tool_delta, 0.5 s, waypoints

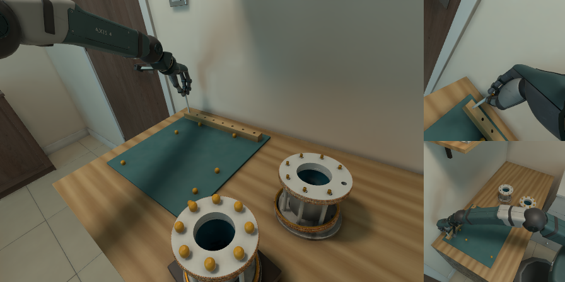R -146 301 792, 6 99 12, 45 -14 88, 2, tips 15 37 124, 21 58 125, 4 51 126. Base. Camera 425, -7 57 82, 99 13 0

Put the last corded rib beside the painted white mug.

R500501491500500500498t500503500i500501500m500499500 B500500500
